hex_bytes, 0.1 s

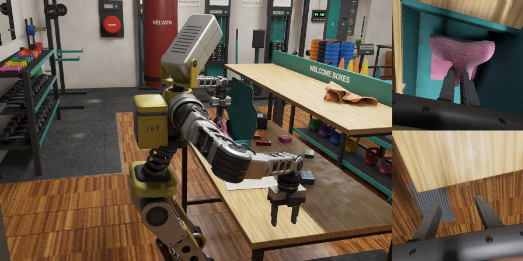R 299 668 1039, 0 100 0, 97 0 24, 59. L 148 623 2021, 0 100 0, 97 0 24, 11. Base. Camera 750, 1 33 94, 100 -2 0

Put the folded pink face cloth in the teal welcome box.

8008008008008008007597B97FC834800800800F2F800800800
